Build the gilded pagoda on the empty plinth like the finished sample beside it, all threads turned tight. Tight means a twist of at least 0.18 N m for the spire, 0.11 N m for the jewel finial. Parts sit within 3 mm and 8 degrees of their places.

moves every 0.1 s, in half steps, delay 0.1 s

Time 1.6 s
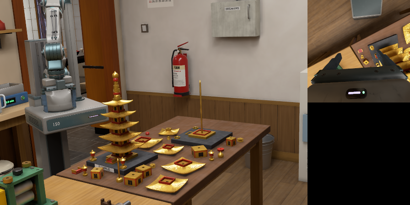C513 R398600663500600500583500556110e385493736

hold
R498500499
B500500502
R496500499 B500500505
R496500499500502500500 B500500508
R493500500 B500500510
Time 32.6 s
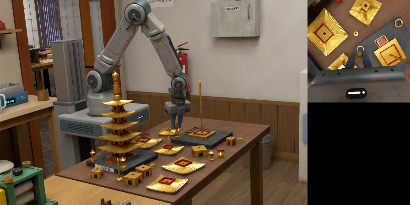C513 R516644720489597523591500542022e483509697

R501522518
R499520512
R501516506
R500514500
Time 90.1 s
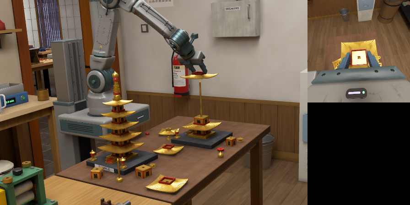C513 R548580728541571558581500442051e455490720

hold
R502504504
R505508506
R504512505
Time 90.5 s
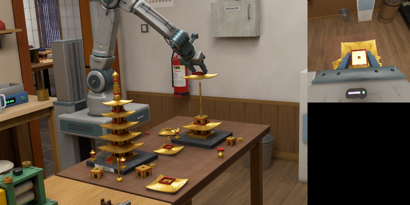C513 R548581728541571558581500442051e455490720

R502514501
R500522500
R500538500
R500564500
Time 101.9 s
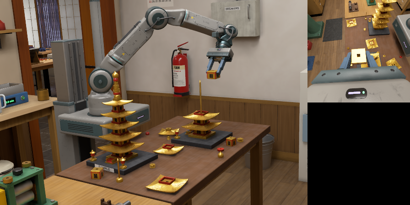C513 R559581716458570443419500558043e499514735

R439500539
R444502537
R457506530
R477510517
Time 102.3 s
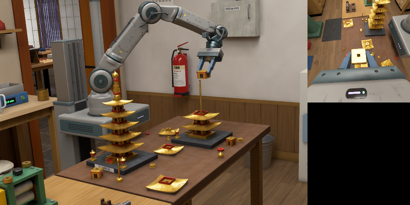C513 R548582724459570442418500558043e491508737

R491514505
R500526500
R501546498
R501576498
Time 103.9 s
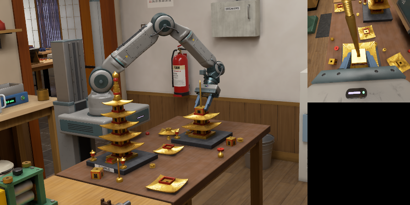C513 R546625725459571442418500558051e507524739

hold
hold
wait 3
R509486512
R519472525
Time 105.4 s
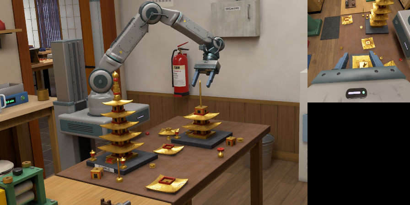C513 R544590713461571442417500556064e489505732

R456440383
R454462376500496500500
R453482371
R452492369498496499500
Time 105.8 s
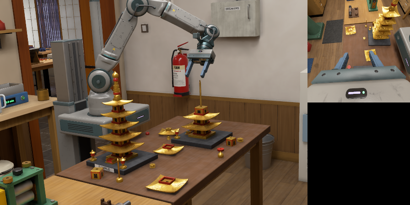C513 R535578689462571441416500554064e477498724

R452498369498496499500
R452500369500496500497
R450500368499496502500
R452502369
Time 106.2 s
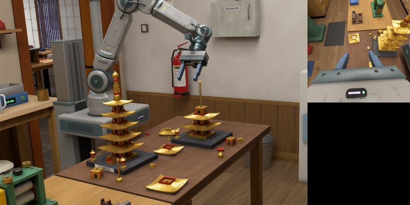C513 R525578662463571440415500552061e471496718

R452506369500496500500
R452516372500496500500
R456542380498496499500
R462570392498496499500
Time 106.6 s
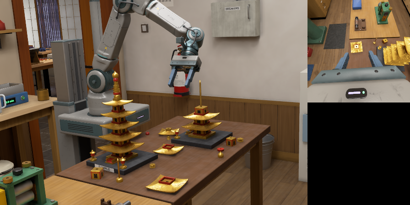C513 R515580635464571439414499550061e470497710

R469598413
R477616432500498500500
R481628445
R482632451500498500500
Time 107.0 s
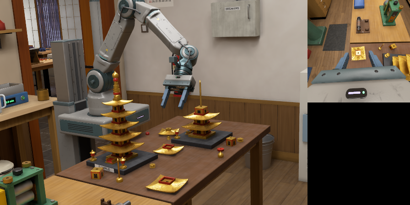C513 R509601617465571438413500549061e479506698

R482632451
R482630451501498498500
R484628452
R483620457
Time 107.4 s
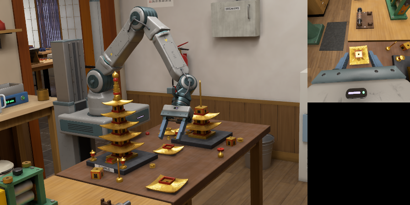C513 R505628607466571438412499548061e491521687

R487594465498498499500
R491564475
R496530489
hold
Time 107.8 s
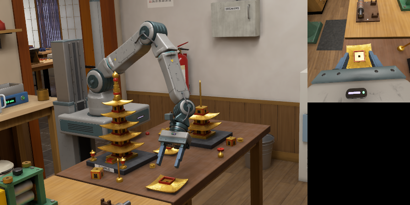C513 R502646600466571438412500548061e497533681

hold
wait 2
R500500500
R498510496
R494530485
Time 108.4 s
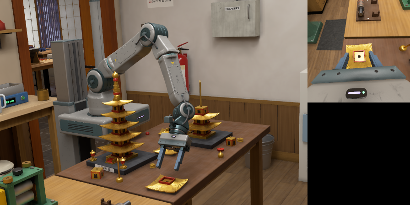C513 R503646600467571438412500547061e497533681

R492544481
R494548485
R496536495500500500500
R498518499
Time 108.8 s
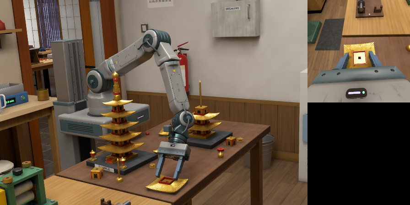C513 R501655597466571438412500547061e500540678

hold
hold
R500500500500500500491
hold
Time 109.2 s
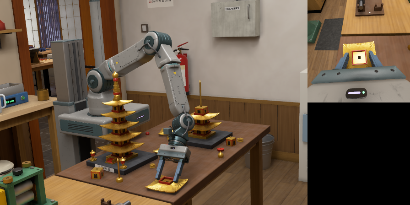C513 R501656597466571438412500548052e500541678

hold
hold
R500500500500500500460
R500500500500500500460
R500500500500500500490
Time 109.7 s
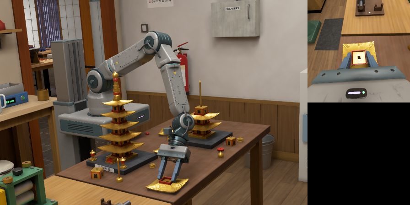C513 R501656597466571438412500547045e500541678

R500500500500500500490
R500500500500500500490
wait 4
R499482502
R502460507
R511436531
R521424561500502500500
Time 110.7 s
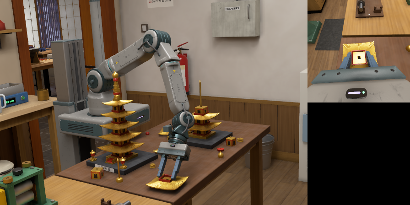C513 R501651598466571438412500548045e498535680

R530418589500504500500
R535420602e478426561
R537422606500504500500
R538422605
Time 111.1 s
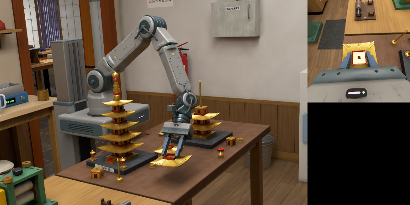C513 R508634616466571438413500549045e494519693

R537422606502504501500
R538422608502504501500
R538422608
R538422608499504502500
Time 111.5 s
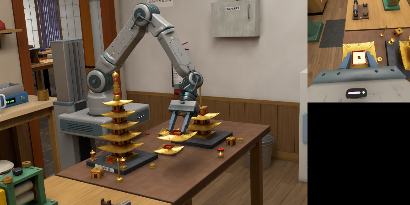C513 R516618638464571439414500551045e487508706

R537422606
R538424608500504500500
R539422606500504500500
R539422606500504500500
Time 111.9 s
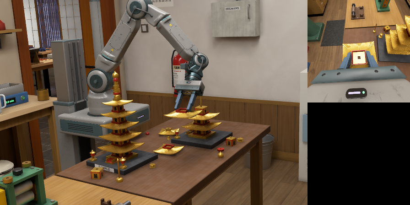C513 R523602660463571440415500552045e481501717

R539422606500504500500
R538426608500504500500
R540434612500504500500
R543446619
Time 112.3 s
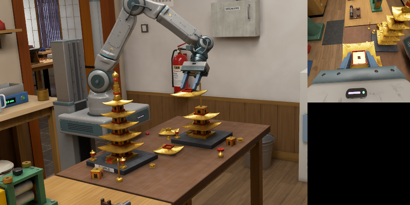C513 R531587683462571441416500555045e478499725

R543462621499504502500
R543476624
R545492625502504501500
R543500619500504500500
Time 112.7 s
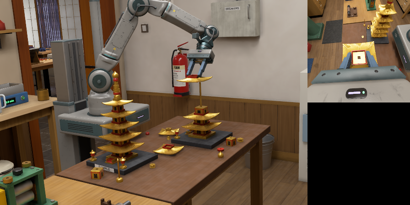C513 R540579708460570441417500556045e485502733

R533504591500504500500
R521506561
R509502527
hold
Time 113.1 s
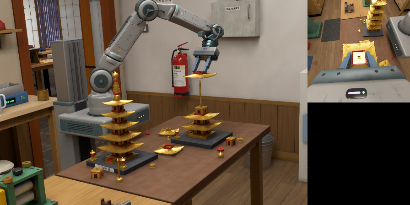C513 R546580726459570442419500558045e491507738

R500500500
hold
hold
R496504495
R495508491
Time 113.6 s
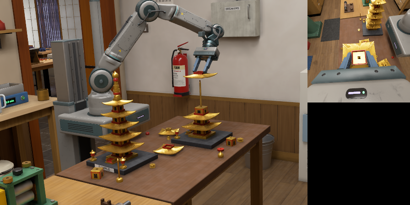C513 R546580726459571442419500558045e491507738

R495510491
R498512496
R500522500
R500538500
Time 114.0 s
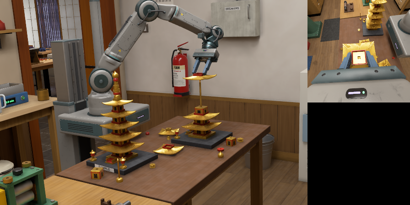C513 R545583724459571442419500558045e491507737

R500562500
R500584500
R500598500
R500600500
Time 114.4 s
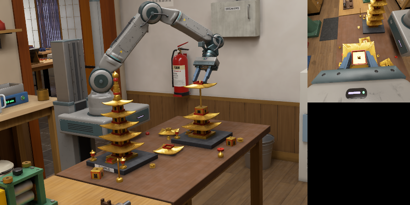C513 R545597725459570442419500558045e497512738

R498588499
R500570500
R500546500
R500528500
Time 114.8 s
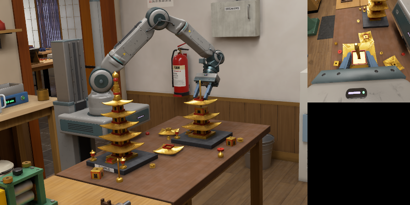C513 R545614724459570442419500558045e503519739

R500512500
hold
R500500500
hold
R500500500500500500517
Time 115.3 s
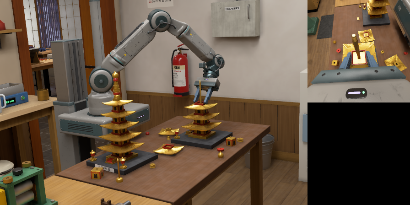C513 R545616725459571442419500558045e504519739

hold
hold
hold
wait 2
R507488513
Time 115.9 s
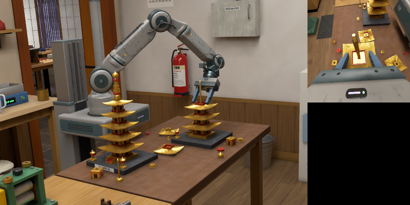C513 R545616725459571442419500558062e504519739

R516472525
R514452521500502500500
R503438500500506500500
R475430458501508498500
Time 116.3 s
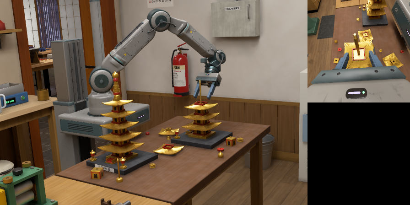C513 R548608728458571443420500559062e502517740

R447432421501512498500
R431432399501514498500
R430434398502514501500
R433434400500512500500
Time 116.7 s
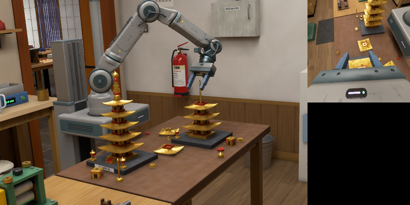C513 R536594710454572448425500566062e488505731

R431434399500512500500
R431434399500512500500
R431434399500514500500
R432434402500514500500
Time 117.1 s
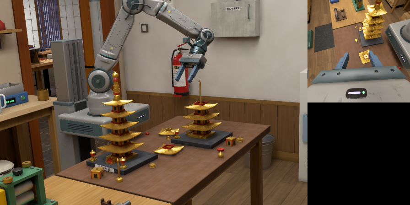C513 R522580689450572452431500573062e473496725

R433434400500514500500
R431436399500512500500
R431444399500514500500
R425468397500516500500
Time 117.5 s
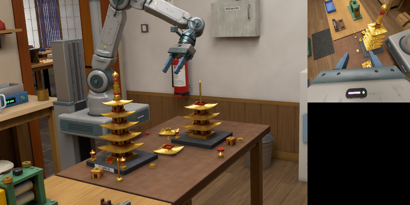C513 R507567668446573458439500579062e462492721

R422500397500518500500
R425542407501520498500
R431574419501522498500
R437596431501522498500
